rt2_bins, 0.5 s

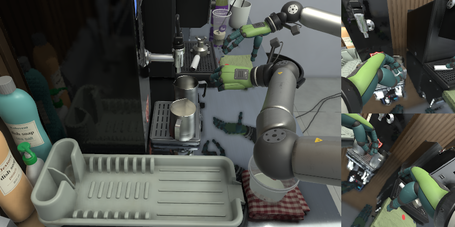R 728 -182 161, 22 26 -94, 61 71 34, 96, tips 15 -12 123, 21 106 124, 4 106 125, -13 107 122, -28 104 102. L 689 -6 152, 61 -24 -76, -65 -69 -31, 5, tips 16 -39 122, 23 -58 124, 6 -59 123, -10 -40 64, -21 -39 57. Camera 270 667 694, 52 -54 -66, -72 -69 0

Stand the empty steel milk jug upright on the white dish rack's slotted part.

0 128 128 128 128 128 128 0 128 128 128 128 128 128 128 128 128 128 128 128 128 128 128 130 134 124 76 103 171 205 128 128 128 128 128 128 128 128 128 128 128 128 128 128 128
